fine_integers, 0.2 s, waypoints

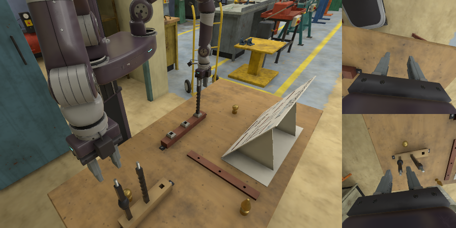R 317 -465 261, 0 0 -100, 33 94 0, 40. L 330 341 67, 0 -1 -100, 33 94 -1, 48. Base. Camera 588 -657 629, -35 72 -60, 92 40 -5
31672,-46509,26112,-5248,-30972,47,3957,32990,34112,6695,-5337,-30952,98,4818,0,0,0

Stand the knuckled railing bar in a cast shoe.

32548,-46678,24742,-5377,-31014,-149,3957,32995,34083,6701,-5221,-30956,-47,4818,21,-85,10
